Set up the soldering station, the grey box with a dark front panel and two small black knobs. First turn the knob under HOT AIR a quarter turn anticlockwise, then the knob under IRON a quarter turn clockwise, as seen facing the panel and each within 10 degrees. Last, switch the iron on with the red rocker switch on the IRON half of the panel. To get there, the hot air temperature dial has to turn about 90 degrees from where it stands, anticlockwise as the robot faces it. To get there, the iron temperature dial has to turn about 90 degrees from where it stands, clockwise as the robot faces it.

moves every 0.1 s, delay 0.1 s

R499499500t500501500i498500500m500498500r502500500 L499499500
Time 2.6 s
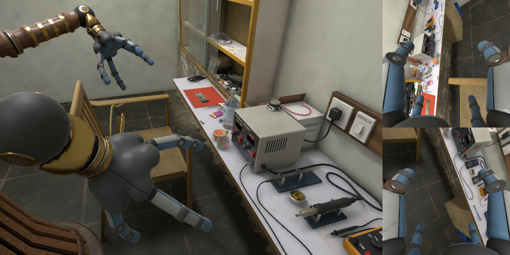C533 R488590336546579540568498426195t500390679i609500679m500609679r391500679e353543318 L442579478565562455440505420196t500610679i610500679m500390679r390500679e326545433

Rt500503501i493500502m500493502r507500502
Rt500520506i487500504m500487504r513500504
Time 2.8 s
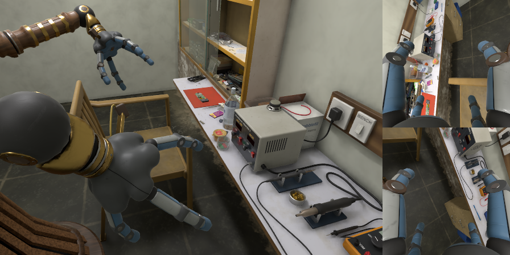C533 R488590337546579540568498426195t500391679i609500679m500609679r391500679e353543318 L442579478565562455440505420196t500610679i610500679m500390679r390500679e326545433

Rt500520506i487500504m500487504r513500504 L499500499
R499500499t500520505i487500503m500487503r513500503
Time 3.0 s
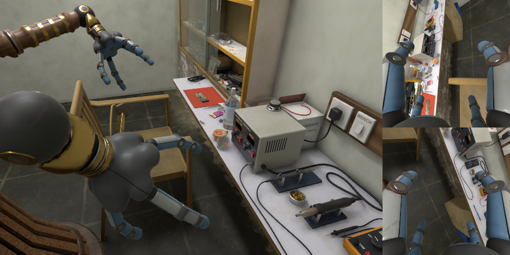C533 R488590337546579540568498426177t500403683i600500682m500600682r400500682e353543318 L442579478565562455440505420196t500610679i610500679m500390679r390500679e326545433

Rt500523503i487500503m500487503r513500503
Rt500527500i487500502m500487502r513500502
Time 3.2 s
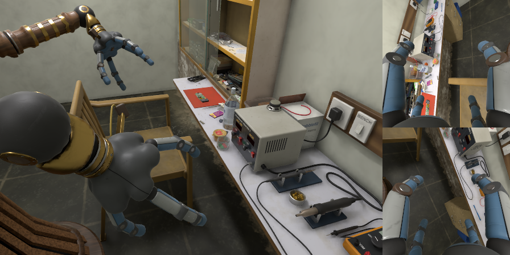C533 R488590337546579540568498426157t500415686i592500684m500592684r408500684e353543318 L442579478565562455440505420196t500610679i610500679m500390679r390500679e326545433

Rt500527499i487500502m500487502r513500502
Rt500526496i487500501m500487501r513500501
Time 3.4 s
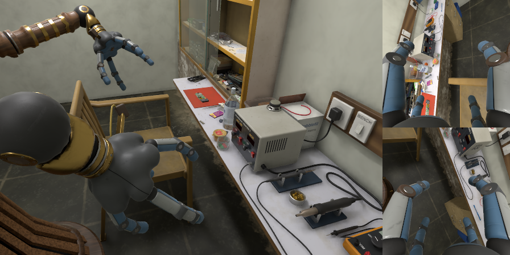C533 R488590336546579540568498426130t500435686i584500685m500584685r416500685e353543318 L442579478565562455440505420196t500610679i610500679m500390679r390500679e326545433

Rt500525494i487500501m500487501r513500501
Rt500525492i487500500m500487500r513500500
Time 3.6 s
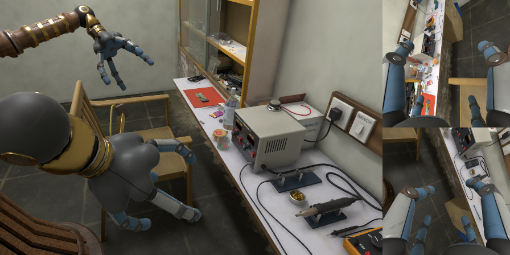C533 R488590336546579540568498426105t500451684i576500686m500576686r424500686e353543318 L442579478565562455440505420196t500610679i610500679m500390679r390500679e326545433

Rt500524490i487500500m500487500r513500500
Rt500521490i487500499m500487499r513500499
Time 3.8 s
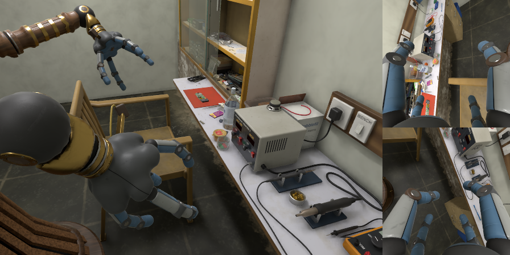C533 R488590336546579540568498426080t500468678i568500686m500568686r432500686e353543318 L442579478565562455440505420196t500610679i610500679m500390679r390500679e326545433

Rt500518491i487500499m500487499r513500499
Rt500515492i487500498m500487498r513500498
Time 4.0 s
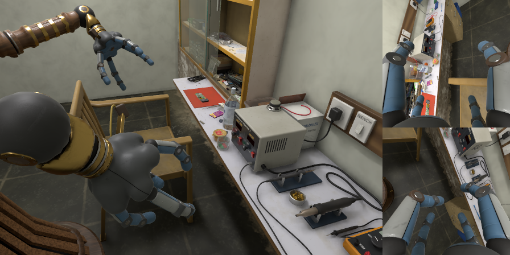C533 R488590336546579540568498426058t500482672i560500685m500560685r440500685e353543318 L442579478565562455440505420196t500610679i610500679m500390679r390500679e326545433

Rt500513493i487500498m500487498r513500498
R499499499t500513494i488500498m500487498r512500498
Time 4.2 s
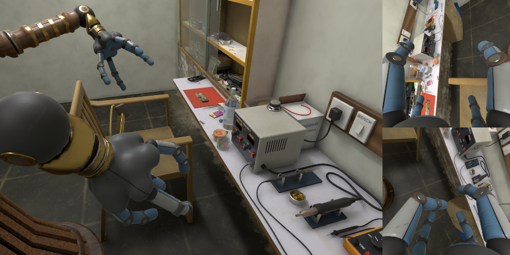C533 R488590336546579540568498426040t500492667i552500684m500552684r448500684e353543318 L442579478565562455440505420196t500610679i610500679m500390679r390500679e326545433

Rt500512493i489500498m500487497r511500498
Rt500515485i490500498m500487496r510500498
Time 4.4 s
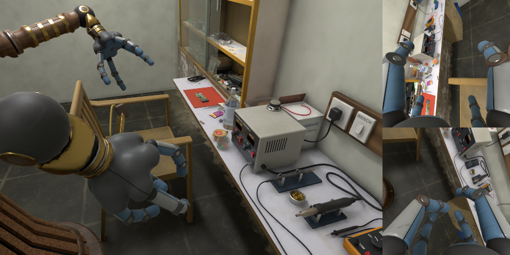C533 R488590336546579540568498426028t500499664i546500683m500546683r454500683e353543318 L442579478565562455440504420196t500610679i610500679m500390679r390500679e326545433

Rt500515487i490500498m500488496r510500498
R499499500t500514487i491500498m500488496r509500498
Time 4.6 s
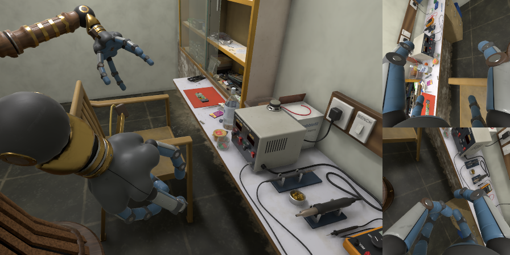C533 R488590336546579540568498426006t500510654i538500682m500536681r462500682e353543318 L442579478565562455440505420196t500610679i610500679m500390679r390500679e326545433

Rt500513486i491500498m500488495r509500498
R498502500t500512485i491500498m500488495r509500498e500503500 L499502500e501503500
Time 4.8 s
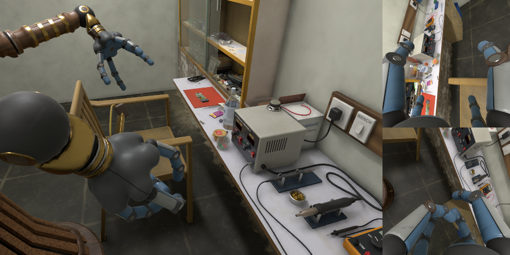C533 R488590336546579540568498426000t500519646i533500681m500529678r467500681e353543318 L442579478565562455440505420196t500610679i610500679m500390679r390500679e326545433

R499508499t500511484m500489494e500508500 L499507500e501509500
R499513499t500508487i496500499m500489494r504500499e501514500 L499513499e500514500
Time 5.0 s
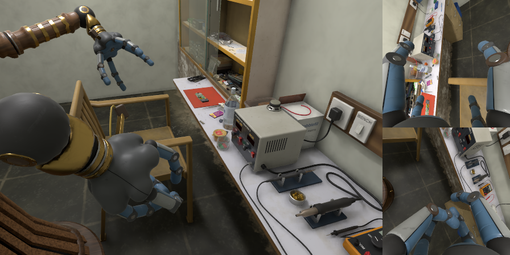C533 R488591336546579540568498426000t500527636i527500680m500521675r473500680e352544318 L442580478565562455440505420196t500610679i610500679m500390679r390500679e326545433

R499518500t500505491m500489494e501518500 L499518499e500518500
R499522500t500502494m500490493e500520500 L499522500e500520500
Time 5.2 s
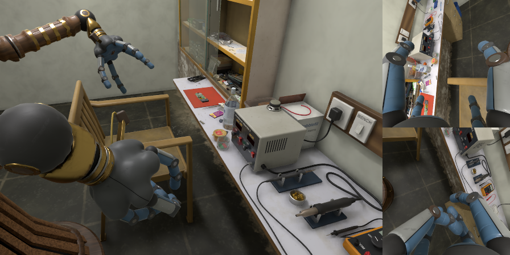C533 R488593336546579540568498426000t500532628i526500679m500516672r474500679e352547318 L442582478565562455440505420196t500610679i610500679m500390679r390500679e326548433

R499524500t500501496m500490493e500520500 L499524500e500520500
R499522499t500501497m500490493e500520500 L499522499e500520500
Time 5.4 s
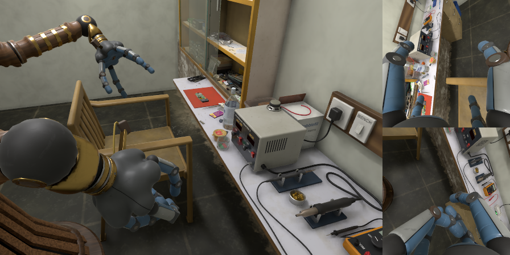C533 R488599336546579540568499426000t500534624i525500679m500510668r475500679e352551318 L442587478565562455440504420196t500610679i610500679m500390679r390500679e326552433

R499519499m500490492e501520500 L499519499e500520500
R500518499m500491492e501520500 L499518500e501520501
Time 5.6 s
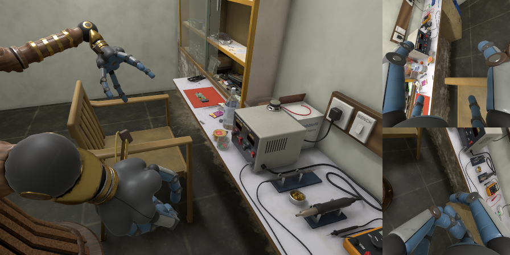C533 R488605336546579540568499426000t500534622i525500679m500505664r475500679e352556318 L442594478565562455440504420196t500610679i610500679m500390679r390500679e326557433

R500519500m500491492e501520500 L499519500e501520501
R499520500t500500501m500491492e501520500 L500520499e501520500
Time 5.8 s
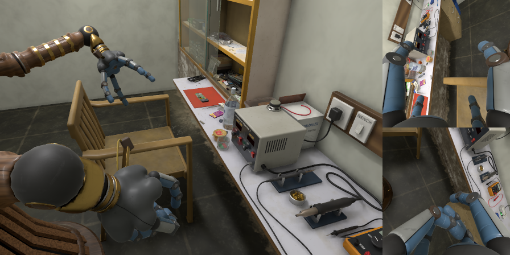C533 R488608336546579540568498426000t500534621i525500679m500503662r475500679e352560318 L442597478565562455440504420196t500610679i610500679m500390679r390500679e326561433

R499519500m500491492e500520500 L500519499e500520500
R499519499m500491492e501520500 L499519500e500520500
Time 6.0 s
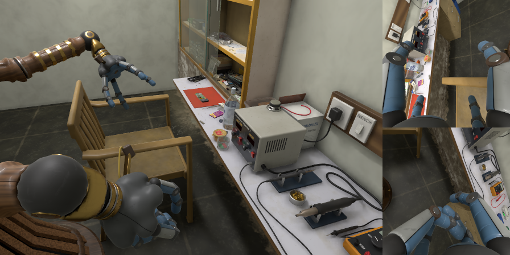C533 R488614336546579540568498426000t500533621i525500679m500501659r475500679e352565318 L442603478565562455440504420196t500610679i610500679m500390679r390500679e326566433

R499518499t500501499m500492492e501520500 L499518500e501520500
R499519500t500501498m500492491e501520500 L499518500e501520500
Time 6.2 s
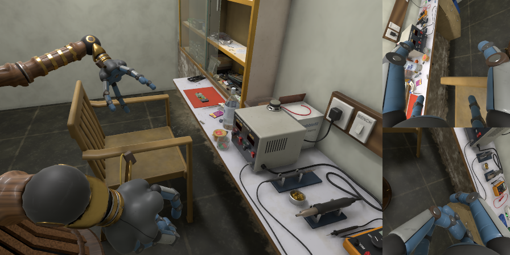C533 R488618336546579540568498426000t500533621i525500679m500499657r475500679e352569318 L442607478565562455440505420196t500610679i610500679m500390679r390500679e326570433

R499519500m500492492e501520500 L499519500e500520500
R499519500t500501500m500492491e501520500 L499519499e500520500
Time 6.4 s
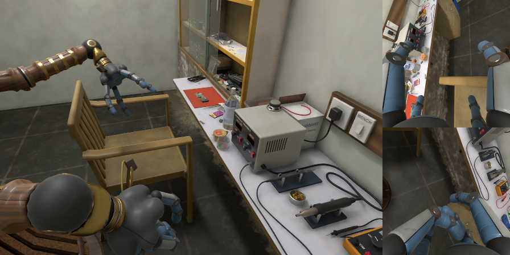C533 R488623336546579540568498426000t500533619i525500679m500498654r475500679e352573318 L442611478565562455440505420196t500610679i610500679m500390679r390500679e326575433

R500519499t500501501m500492491e501520500 L499520499e500520500
R500520499t500501502m500492491e501520500 L499520500e500520500
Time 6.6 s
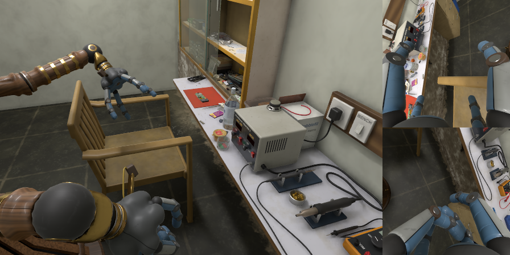C533 R488627336546579540568498426000t500533619i525500679m500497651r475500679e352578318 L442616478565562455440505420196t500610679i610500679m500390679r390500679e326579433

R499519500t500501503m500493491e501520500 L499518500e501520500
R499518500m500493491e500520500 L499518500e501520500
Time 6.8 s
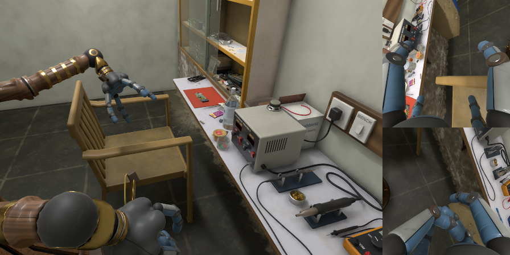C533 R488632336546579540568498426000t500533618i525500679m500496649r475500679e352582318 L442621478565562455440505420196t500610679i610500679m500390679r390500679e326584433

R499518499m500493491e501520500 L499518500e500520501
R499515499t500500501m500493491e501520500 L500515499e500520501
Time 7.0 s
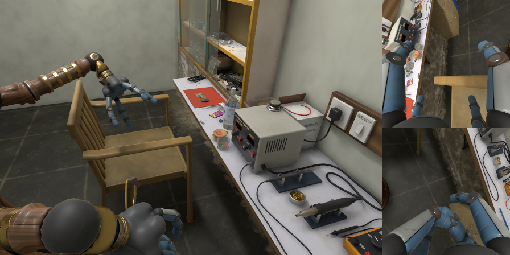C533 R488636336546579540568498426000t500534618i525500679m500496647r475500679e352587318 L442625478565562455440504420196t500610679i610500679m500390679r390500679e326588433

R499510500m500493491e501517500 L500510499e501517500
Rt500500501m500493491e501509500 L499504500e501509500
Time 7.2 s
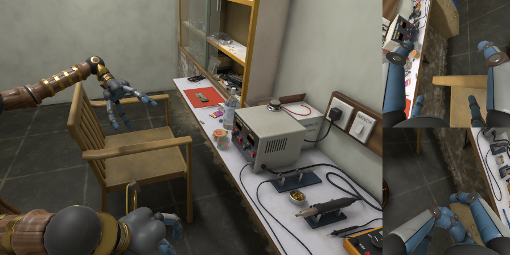C533 R488639336546579540568498426000t500533618i525500679m500495646r475500679e352591318 L442628478565562455440505420196t500610679i610500679m500390679r390500679e326592433

Rm500493491
Rt500501503m500493491
